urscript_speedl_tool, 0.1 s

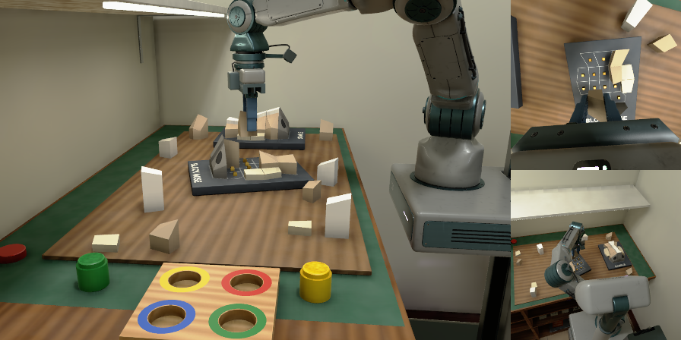R -13 209 1007, 1 100 0, 19 -1 -98, 29. Base. Camera 334, 0 30 95, 100 0 0

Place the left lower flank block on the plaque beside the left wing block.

speedl(in_tool([0.000, -0.007, -0.001, 0.02, -0.02, 0.04]), a=5)
rq_move(255)
set_base([0.000, 0.000, 0.00])
